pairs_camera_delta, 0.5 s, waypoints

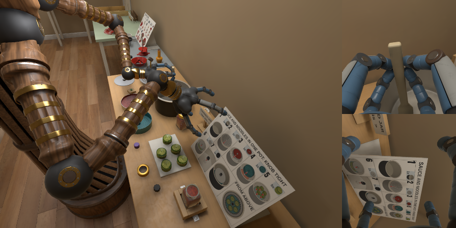R 158 -4 808, 74 43 51, 58 -1 -82, 187, tips 0 -104 179, 103 0 179, 0 103 179, -103 0 179. L 13 -252 1120, 99 0 12, 12 9 -99, 22, tips 0 21 175, 19 -8 173, 3 -21 175, -19 7 174. Base. Camera 804, 3 -73 -69

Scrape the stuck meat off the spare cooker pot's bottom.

R: position x=+1 y=+0 z=+0 grip=+1 thumb thumb_x=+0 thumb_y=+0 thumb_z=+1 index index_x=+0 index_y=+0 index_z=+0 middle middle_x=+0 middle_y=+0 middle_z=+0 ring ring_x=+0 ring_y=+0 ring_z=+0 | L: position x=-82 y=+3 z=-6 rotation rx=+0.0 ry=-0.1 rz=+0.0 grip=-15 thumb thumb_x=+3 thumb_y=-19 thumb_z=-12 index index_x=-18 index_y=+24 index_z=-12 middle middle_x=-19 middle_y=+23 middle_z=-16 ring ring_x=+19 ring_y=-23 ring_z=-12 | base forward=+0 left=+0 turn_left=+0.0
